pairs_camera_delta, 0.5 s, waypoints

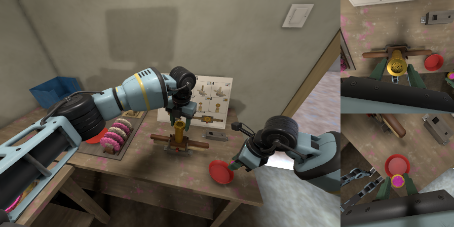R 238 185 486, -20 65 73, 65 -47 59, 35. L 41 51 557, 1 78 63, 88 29 -37, 56. Base. Camera 1369, 0 -78 -63

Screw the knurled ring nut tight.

R: position x=+0 y=+0 z=+0 grip=-13 | L: position x=+0 y=+0 z=-1 rotation rx=-0.4 ry=-43.9 rz=-35.4
